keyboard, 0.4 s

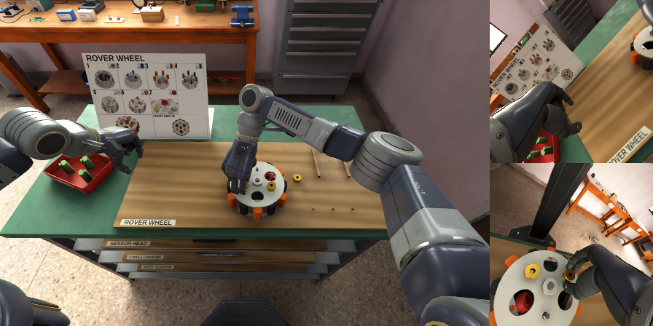R -1 541 344, 0 100 0, -40 0 -92, 23, tips 14 28 124, 23 66 125, 5 64 126, -10 41 57, -22 41 52. L -292 465 366, 0 100 0, -27 0 -96, 23, tips 15 -20 125, 15 -73 126, 7 -44 74, -10 -40 66, -21 -39 60. Base. Head 0 52. Camera 639, 0 79 61, 100 0 0

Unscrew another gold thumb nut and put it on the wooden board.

R> d1 e49 z5 thumb 0 -1 0 middle 0 2 0 L> d1 x1
